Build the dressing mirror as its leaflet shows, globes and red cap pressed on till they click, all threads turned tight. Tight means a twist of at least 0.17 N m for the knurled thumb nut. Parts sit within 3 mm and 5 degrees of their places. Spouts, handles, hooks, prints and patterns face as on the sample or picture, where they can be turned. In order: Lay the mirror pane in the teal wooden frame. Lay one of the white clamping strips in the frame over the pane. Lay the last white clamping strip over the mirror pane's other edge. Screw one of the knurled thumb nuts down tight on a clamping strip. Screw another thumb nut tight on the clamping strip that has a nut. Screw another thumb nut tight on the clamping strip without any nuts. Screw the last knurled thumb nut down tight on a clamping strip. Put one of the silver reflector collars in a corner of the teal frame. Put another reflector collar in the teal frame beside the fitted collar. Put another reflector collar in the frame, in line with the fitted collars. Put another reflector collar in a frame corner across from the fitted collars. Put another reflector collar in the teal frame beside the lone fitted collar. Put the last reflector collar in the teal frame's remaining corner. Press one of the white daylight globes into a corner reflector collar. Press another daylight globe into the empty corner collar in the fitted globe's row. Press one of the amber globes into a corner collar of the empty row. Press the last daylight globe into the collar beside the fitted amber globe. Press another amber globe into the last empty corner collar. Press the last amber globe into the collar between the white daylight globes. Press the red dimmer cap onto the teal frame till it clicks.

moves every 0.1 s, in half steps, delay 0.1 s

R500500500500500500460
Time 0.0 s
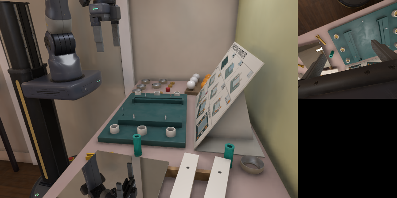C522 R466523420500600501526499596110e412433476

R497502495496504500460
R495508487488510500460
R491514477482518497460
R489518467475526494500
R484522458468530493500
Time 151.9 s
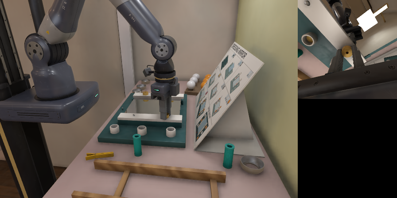C522 R509581408499600500552500586023e464452420

R497500502500568500500
R497500502500594500500
R497500502500608500500
R497500502500610500500
R497502502499614498500
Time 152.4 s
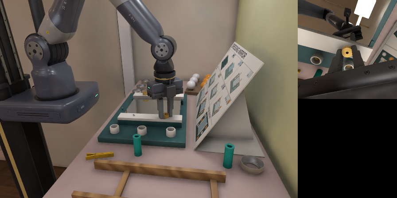C522 R509581408499600500596500529023e464452420

R498502504499614498500
R498502504502612499500
R498502504501606497500
R499502503501582497500
R499502503500554500500
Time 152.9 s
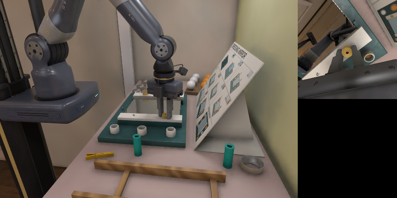C522 R509581408499600500574501433023e464452420

R498500501500500500500
hold
hold
hold
hold
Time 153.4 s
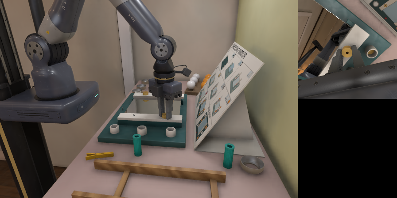C522 R509581408499600500565501424023e464452420

R498500501500500500500
R498500501500510500500
R498500501500522500500
R498500501500520500500
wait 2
R497500499500504500514
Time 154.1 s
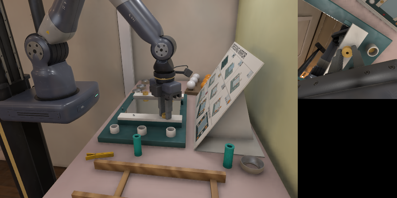C522 R509581408499600500557501418023e464452420

hold
hold
hold
R498496501
R501478506500496500500
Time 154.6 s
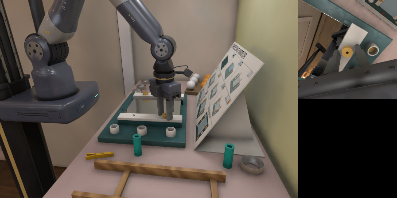C522 R509581408499600500556501417037e464452420

R505460516500490500500
R511454542499476498500
R521462574500458500500
R529474599500442500500
R534484612500434500500
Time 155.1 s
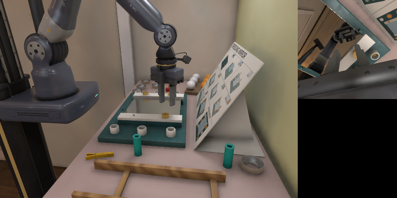C522 R512572420499600500574501433037e460448426

R535492621500430500500
R534496624500428500500
R532498623502430499500
R528500625502428499500
R522500627502428499500
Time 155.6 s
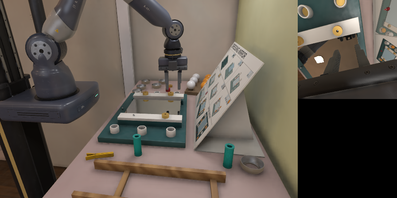C522 R520571449500600499599500486037e463450442

R518498627500428500500
R511498624500430500500
R507500624503430501500
R502498620503432501500
R499498615502436499500
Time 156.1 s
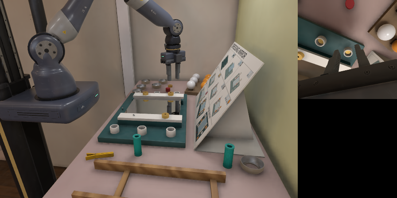C522 R525571487499600500582501557037e466456460

R496498607502440499500
R496500598500444500500
R496500584500452500500
R495502578502458499500
R495504566502464499500
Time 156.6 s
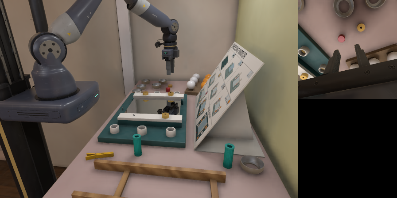C522 R524571514500600499543501590037e466463474

R496506556500468500500
R498510543500474500500
R498510532500482500500
R497512518501488502500
R498512508
